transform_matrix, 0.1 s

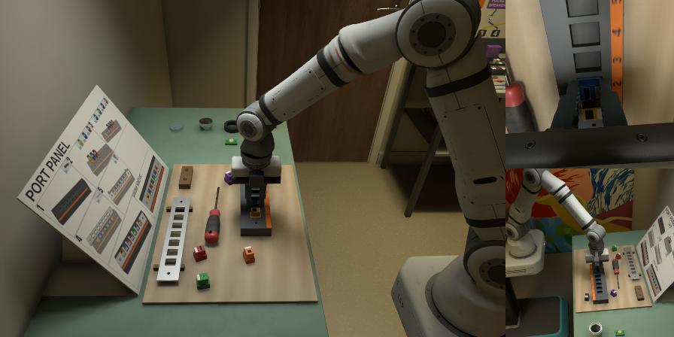R 469 -274 55, -1 1 -100, -100 2 1, 20. Base. Camera 529 409 674, -6 -80 -60, -100 5 3
matrix: -0.022 -1.000 -0.012 0.469 -1.000 0.022 0.006 -0.274 -0.006 0.012 -1.000 0.055; gripper: 0.020
base: 0.000 0.000 0.000

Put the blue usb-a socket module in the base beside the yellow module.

gripper: 0.031
